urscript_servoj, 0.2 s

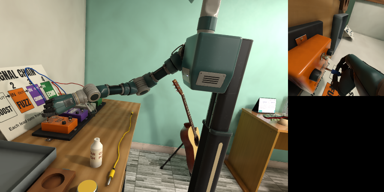R joints 45 17 -59 73 22 -20 -51, 718 65 93, 91 -4 -40, 4 100 -1, 2, tips 19 34 106, 19 58 108, 6 45 62, -10 43 56, -22 42 51. Torso joints 751. Base. Camera 290 716 399, -1 -97 -26, -99 -2 12
servoj([0.7912, 0.2886, -1.0369, 1.2765, 0.3871, -0.3483, -0.8860])
rq_move(249)
set_thumb([0.019, 0.034, 0.106])
set_index([0.019, 0.058, 0.108])
set_middle([0.006, 0.045, 0.062])
set_ring([-0.010, 0.043, 0.056])
set_little([-0.022, 0.042, 0.051])
set_torso([0.751])
set_base([0.000, 0.000, 0.0000])

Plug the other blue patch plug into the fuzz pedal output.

servoj([0.7918, 0.2891, -1.0376, 1.2764, 0.3883, -0.3483, -0.8860])
rq_move(255)
set_thumb([0.019, 0.040, 0.104])
set_index([0.020, 0.052, 0.105])
set_ring([-0.011, 0.044, 0.056])
set_base([0.000, 0.000, -0.0001])
